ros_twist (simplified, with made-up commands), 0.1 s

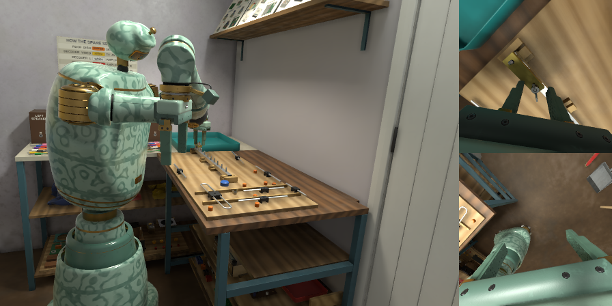R 412 -390 271, 0 0 -100, 0 -100 0, 110. L 249 612 92, 0 0 -100, 91 -40 0, 42. Base. Camera 614 -1061 440, -11 97 -23, 99 13 6

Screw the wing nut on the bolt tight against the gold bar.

right_twist: {linear: {x: 0.000, y: 0.000, z: 0.000}, angular: {x: 0.00, y: 0.00, z: 0.00}}
right_gripper: {position: 0.110}
left_twist: {linear: {x: 0.002, y: -0.002, z: 0.005}, angular: {x: -0.07, y: -0.04, z: -1.41}}
left_gripper: {position: 0.002}
cmd_vel: {linear: {x: 0.000, y: 0.000}, angular: {z: 0.00}}
